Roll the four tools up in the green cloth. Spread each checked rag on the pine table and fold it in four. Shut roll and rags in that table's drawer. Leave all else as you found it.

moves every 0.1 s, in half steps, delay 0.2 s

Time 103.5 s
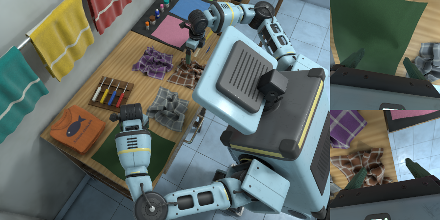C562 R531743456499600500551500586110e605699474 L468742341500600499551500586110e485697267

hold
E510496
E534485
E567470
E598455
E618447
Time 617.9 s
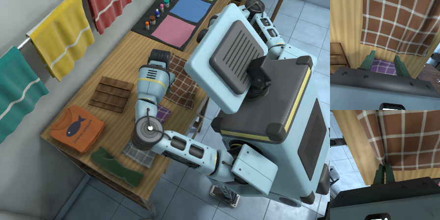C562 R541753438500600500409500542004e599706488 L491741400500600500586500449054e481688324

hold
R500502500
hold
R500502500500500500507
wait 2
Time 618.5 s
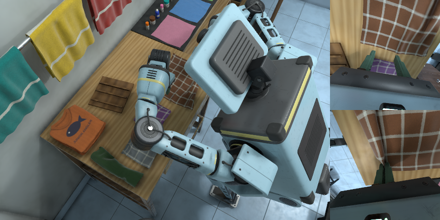C562 R541753438499600500409499542005e599706488 L491741400500600500586500449054e481688324

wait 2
R500494500
R498486501
R496476500
R496470500
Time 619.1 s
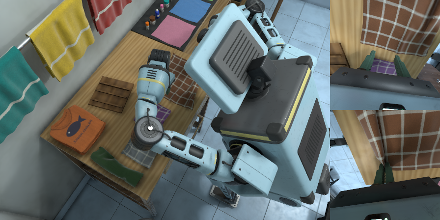C562 R541751438499600500409499542004e599705488 L491741400500600500586500449054e481688324

R497466502
R497468502
R497474502
R497482502
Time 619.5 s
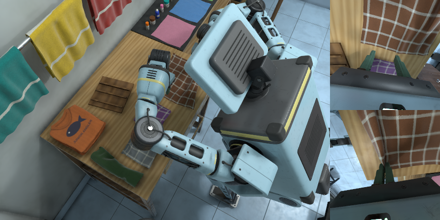C562 R540744438499600500409499542004e598702488 L491741400500600500586500449054e481688324

R498490501
hold
hold
hold
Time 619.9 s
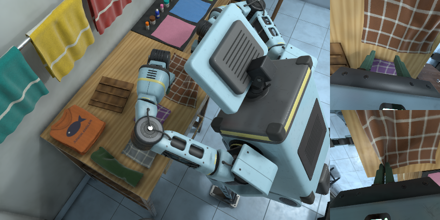C562 R540742439499600500409499542004e597701488 L491741400500600500586500449054e481688324

hold
hold
R505514497500502500500
R510526497500504500500
R509528499499504498500e509506504
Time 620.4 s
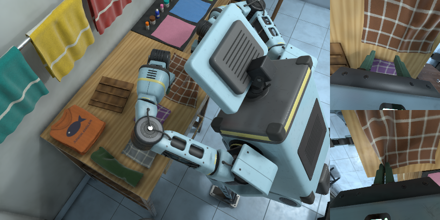C562 R540744438499600500410499543004e598702488 L491741400500600500586500449054e481688324

R503524501499504498500
R497522502
R493522504
R491518505
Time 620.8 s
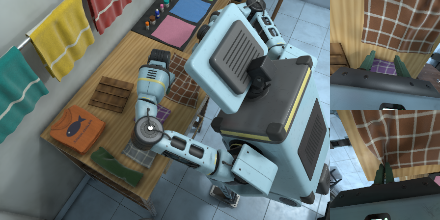C562 R541749438500600500411500545004e598704488 L491741400500600500586500449054e481688324

R488514507501500502500
R488512507
R490512506
R491512505
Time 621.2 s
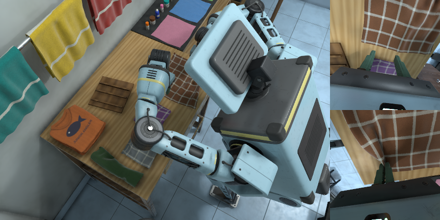C562 R538752440500600500411500545004e598705488 L491741400500600500586500449054e481688324

R493510504
R497508502500500500507
R499508503
hold
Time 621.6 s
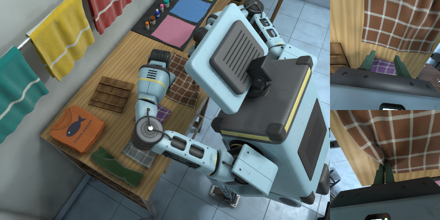C562 R537753440500600500411500545005e597706488 L491741400500600500586500449054e481688324

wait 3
R503508501502500499510
R506508499502500499515
R511508496
R511508496500500500508
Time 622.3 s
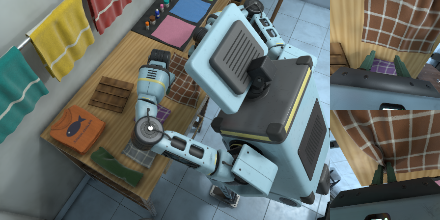C562 R537753440500600500411500545020e597706488 L491741400500600500586500449054e481688324

R511508496
R511508496499500498508
R513508495
R513508495500500500508
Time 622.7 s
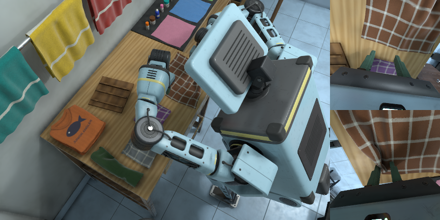C562 R539753439499600500411499545034e598706488 L491741400500600500586500449054e481688324

R511508496
R511508496502500499508
R511508496
R511508496499500498508
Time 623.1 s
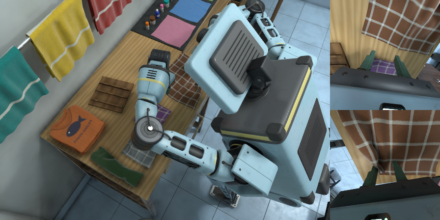C562 R541753439499600500411499545049e599706489 L491741400500600500586500449054e481688324

R511508496
R511508496500500500508
R513508495
R511508496
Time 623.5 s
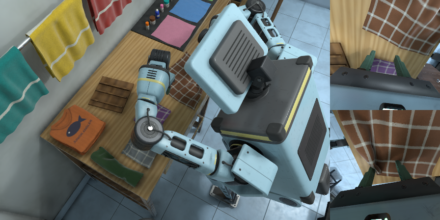C562 R543753438500600500411500545065e600706489 L491741400500600500586500449054e481688324

R508508498
hold
hold
hold
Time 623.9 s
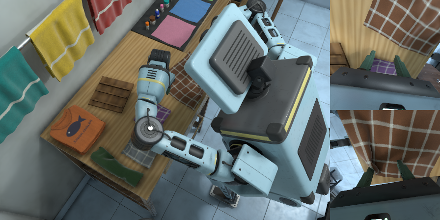C562 R544753437500600500411500545066e601706489 L491741400500600500586500449054e481688324

R503484498 L499500505
R505460497 L498500513500502500496
R502446496e497468495 L498500517500506500500
R501448497500500500497e497468495 L496500521500506500500
R493468504500506500500 L494502525500508500500
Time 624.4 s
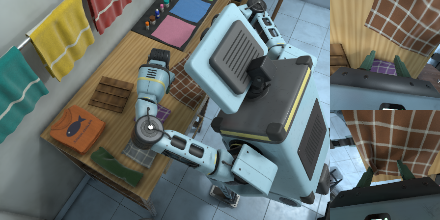C562 R545746436500600500411500545066e600702489 L491741402500600500585500447050e482688326

R484490516500514500500 L494504529500512500495
R470500532500516500497 L493506535500514500500
R461500544500516500500 L490506538500514500497
R453500551500516500497 L489506541500514500500
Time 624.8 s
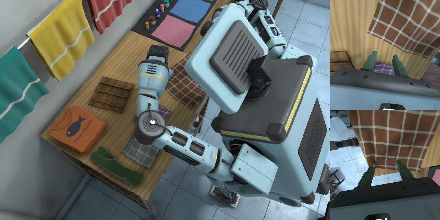C562 R541742440500600500415500552060e600701488 L489742409500600500580500440045e484690332

R450502553500516500500 L492508542500512500497
R452502552500516500497e485494495 L493510539501512502500
R456500547503518501500e485494495 L491508533501514502497
R467498535503518501497e489502497 L494504525500514500500
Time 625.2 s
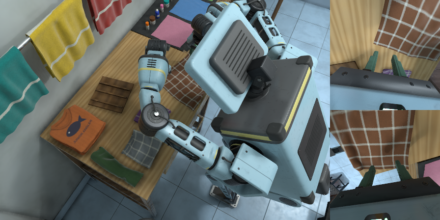C562 R531742451501600499422501562054e597701488 L487743418500600500574500432039e487692341

R478500522501514502500e492500498 L496502516500512500500e508498514
R490502511501508502497 L500502507501508502500
R498500504
R500500500500500500497
